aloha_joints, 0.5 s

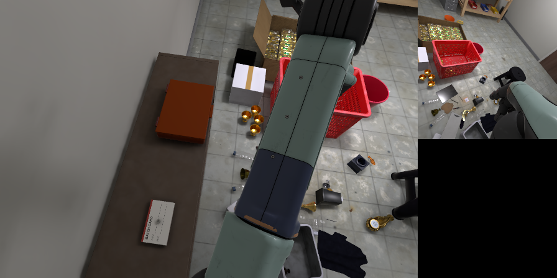R joints 103 -40 73 73 26 86 39, 494 101 410, 2 13 -99, 59 -80 -9, 72, tips 15 -12 123, 15 105 124, 6 44 79, -10 39 71, -21 38 66. Camera 121 285 807, 49 1 -87, 13 -99 6
[1.790, -0.702, 1.278, 1.270, 0.456, 1.499, 0.681, 0.75, 0.015, -0.012, 0.123, 0.015, 0.105, 0.124, 0.006, 0.044, 0.079, -0.010, 0.039, 0.071, -0.021, 0.038, 0.066]

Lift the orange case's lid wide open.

[1.757, -0.692, 1.294, 1.331, 0.480, 1.395, 0.631, 0.48, 0.015, 0.005, 0.122, 0.015, 0.086, 0.119, 0.006, 0.044, 0.074, -0.010, 0.040, 0.066, -0.022, 0.039, 0.059]
